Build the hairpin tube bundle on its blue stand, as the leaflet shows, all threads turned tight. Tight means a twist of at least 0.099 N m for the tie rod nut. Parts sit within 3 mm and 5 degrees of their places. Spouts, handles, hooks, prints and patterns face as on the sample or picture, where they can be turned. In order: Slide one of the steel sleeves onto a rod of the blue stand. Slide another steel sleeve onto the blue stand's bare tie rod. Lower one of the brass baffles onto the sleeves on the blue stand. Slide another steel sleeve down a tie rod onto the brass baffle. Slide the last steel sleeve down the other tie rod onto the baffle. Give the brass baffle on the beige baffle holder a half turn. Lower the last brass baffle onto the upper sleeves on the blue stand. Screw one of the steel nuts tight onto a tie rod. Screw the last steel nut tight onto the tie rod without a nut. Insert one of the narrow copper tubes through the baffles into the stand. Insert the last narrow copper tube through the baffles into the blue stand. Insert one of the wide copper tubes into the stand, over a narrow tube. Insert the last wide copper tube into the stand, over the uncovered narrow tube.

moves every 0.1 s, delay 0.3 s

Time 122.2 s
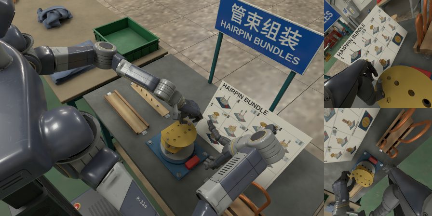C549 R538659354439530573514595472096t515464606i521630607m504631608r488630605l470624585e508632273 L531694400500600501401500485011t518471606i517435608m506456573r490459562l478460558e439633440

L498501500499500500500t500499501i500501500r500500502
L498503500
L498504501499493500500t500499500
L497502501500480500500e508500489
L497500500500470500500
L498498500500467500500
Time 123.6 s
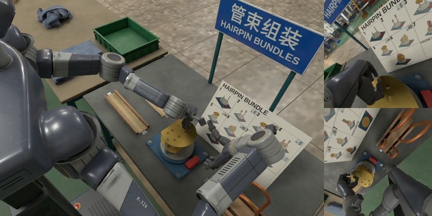C549 R538659354439530573514595472096t515464606i521630607m504631608r488630605l470624585e508632273 L530696399500600499449499414009t517470606i517435608m506456574r490459566l478461559e450634420

L498500500
hold
hold
Lt500496500i501505500
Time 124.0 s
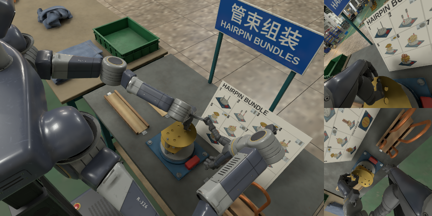C549 R538659354439530573514595472096t515464606i521630607m504631608r488630605l470624585e508632273 L530696399500600499458499409009t517470606i517436608m506456574r490459566l478461559e451634416

hold
Li500505500
Lt500498500i500505500
Lt500503500i500505500
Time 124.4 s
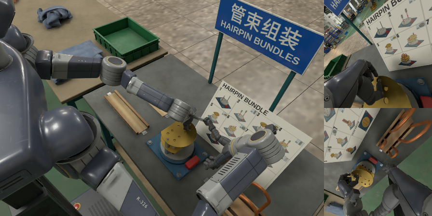C549 R538659354439530573514595472096t515464606i521630607m504631608r488630605l470624585e508632273 L530697399500600499458499409008t517469606i518437608m506456574r490459566l478461559e451634416

Lt500502499i500501499
Lt501494497i501506496m500500499r500500499l501500499
Lt502487494i503512492m500500497r500500497l501500497
Lt502483491i503515490
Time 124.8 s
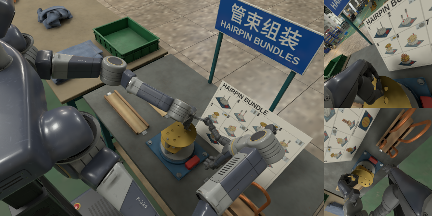C549 R538659354439530573514595472096t515464606i521630607m504631608r488630605l470624585e508632273 L530697399500600499458499409003t517467607i518442609m507456574r490459566l478461559e451634416

L498500500t502484491m500500497r500500497l501500497
Lt502483491i504517489m500500497r500500497
Lm500500497l500500498
L499501500m500500497r500500497l500500498
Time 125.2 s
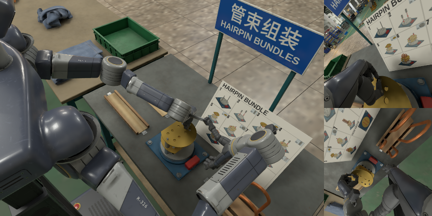C549 R538659354439530573514595472096t515464606i521630607m504631608r488630605l470624585e508632273 L530696399500600499458499409002t518466606i518443608m507456571r490459563l479461557e451634416

L498502500
L498503500500508500500t502483490i504518488m500500497r500499497l500499498
L499503501500521500500e492501522
L499503501500530500500m500500497l500499498
